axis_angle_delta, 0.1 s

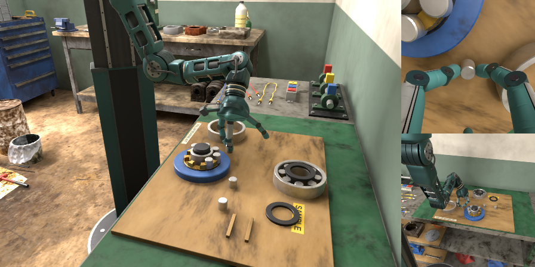R 370 278 40, 0 0 -100, -82 58 0, 86, tips 0 -21 153, 18 10 153, -97 56 135. Base. Camera 1130 -70 502, -85 27 -46, 31 95 -1

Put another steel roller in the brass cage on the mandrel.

position: 0.0 0.0 0.0; gripper: 7.0; thumb: 0.0 0.3 -0.2; index: -0.5 -0.3 -0.3; middle: 0.0 0.0 0.0
base: 0.0 0.0 0.0
